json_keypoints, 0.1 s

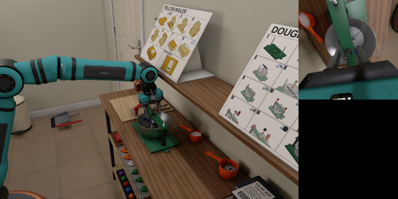R 845 84 126, 13 2 -99, -98 -12 -13, 50. Base. Camera 557 -900 722, 23 86 -45, 96 -27 -2
{"arm": {"points": [829.4, 81.6, 244.9, 879.8, 87.7, 130.6, 810.7, 79.4, 121.3]}, "base": [0.0, 0.0, 0.000]}

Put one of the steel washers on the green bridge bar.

{"arm": {"points": [828.4, 81.6, 248.6, 879.1, 87.7, 134.5, 810.1, 79.4, 125.0]}, "base": [0.0, -0.2, 0.000]}
